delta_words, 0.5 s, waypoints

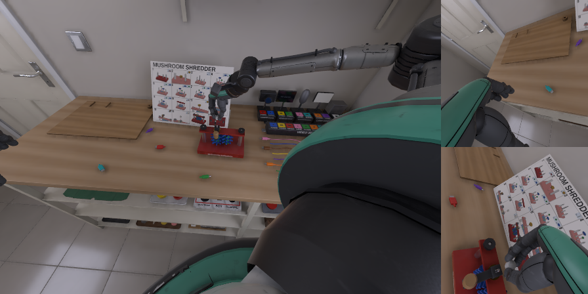R -5 351 488, -2 100 0, -66 -2 75, 7, tips 15 34 124, 24 55 125, 6 56 125, -10 43 56, -22 42 51. L -435 245 182, 0 100 0, 60 0 -80, 96, tips 15 12 123, 21 -106 124, 4 -106 125, -13 -107 122, -28 -104 102. Base. Head -37 46. Camera 525, 2 74 67, 100 -2 0

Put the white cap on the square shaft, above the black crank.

R right 1 down 16 away 1 tipaway 0 close 7t502513496i498490496m500496498r500499500l500500500 L right 0 E500499
